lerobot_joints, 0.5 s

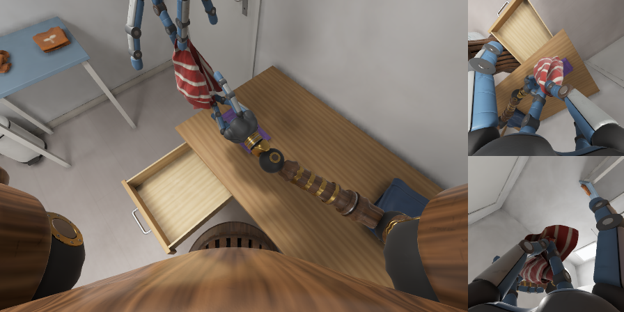R joints 78 37 -128 127 -68 -20 3, 581 64 1068, 73 65 20, -67 74 1, 0, tips 0 -4 178, 115 0 177, 4 8 183, -116 0 177. L joints 46 111 -73 114 117 -96 -61, 558 134 1297, 0 0 -100, 68 73 0, 0, tips 0 9 182, 115 0 177, 0 -9 184, -115 0 177. Torso joints 368. Base. Head 0 63. Camera 98 1 1592, 45 0 -89, 0 -100 0
{"right_j1.pos": 77.8, "right_j2.pos": 37.2, "right_j3.pos": -128.3, "right_j4.pos": 126.9, "right_j5.pos": -67.8, "right_j6.pos": -20.3, "right_j7.pos": 3.2, "right_grip.pos": 0, "right_thumb_x.pos": 0.0, "right_thumb_y.pos": -3.6, "right_thumb_z.pos": 178.2, "right_index_x.pos": 115.3, "right_index_y.pos": 0.0, "right_index_z.pos": 176.9, "right_middle_x.pos": 4.1, "right_middle_y.pos": 8.0, "right_middle_z.pos": 182.9, "right_ring_x.pos": -115.6, "right_ring_y.pos": 0.2, "right_ring_z.pos": 177.4, "left_j1.pos": 46.2, "left_j2.pos": 111.4, "left_j3.pos": -72.9, "left_j4.pos": 113.6, "left_j5.pos": 116.6, "left_j6.pos": -96.0, "left_j7.pos": -60.6, "left_grip.pos": 0, "left_thumb_x.pos": 0.0, "left_thumb_y.pos": 9.5, "left_thumb_z.pos": 182.1, "left_index_x.pos": 115.2, "left_index_y.pos": -0.2, "left_index_z.pos": 176.9, "left_middle_x.pos": -0.2, "left_middle_y.pos": -9.4, "left_middle_z.pos": 183.5, "left_ring_x.pos": -115.3, "left_ring_y.pos": -0.1, "left_ring_z.pos": 176.9, "t1.pos": 367.9, "forward.pos": 0.0, "left.pos": 0.0, "turn_left.pos": 0.0, "pan.pos": 0.1, "tilt.pos": 63.0}

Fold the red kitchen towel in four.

{"right_j1.pos": 63.2, "right_j2.pos": 56.1, "right_j3.pos": -118.9, "right_j4.pos": 137.2, "right_j5.pos": -27.9, "right_j6.pos": -41.2, "right_j7.pos": -16.1, "right_grip.pos": 0, "right_thumb_x.pos": 0.0, "right_thumb_y.pos": 30.4, "right_thumb_z.pos": 149.4, "right_index_x.pos": 116.0, "right_index_y.pos": 0.0, "right_index_z.pos": 177.1, "right_middle_x.pos": 0.4, "right_middle_y.pos": -52.1, "right_middle_z.pos": 129.7, "right_ring_x.pos": -115.5, "right_ring_y.pos": 0.2, "right_ring_z.pos": 177.5, "left_j1.pos": 47.4, "left_j2.pos": 111.4, "left_j3.pos": -73.2, "left_j4.pos": 114.1, "left_j5.pos": 116.4, "left_j6.pos": -95.5, "left_j7.pos": -58.5, "left_grip.pos": 0, "left_thumb_x.pos": 0.0, "left_thumb_y.pos": -33.6, "left_thumb_z.pos": 149.4, "left_index_x.pos": 115.3, "left_index_y.pos": -0.2, "left_index_z.pos": 176.8, "left_middle_x.pos": 0.1, "left_middle_y.pos": 51.1, "left_middle_z.pos": 131.1, "left_ring_x.pos": -115.9, "left_ring_y.pos": -0.1, "left_ring_z.pos": 176.9, "t1.pos": 368.2, "forward.pos": 0.0, "left.pos": 0.0, "turn_left.pos": 0.0, "pan.pos": 0.2, "tilt.pos": 63.0}
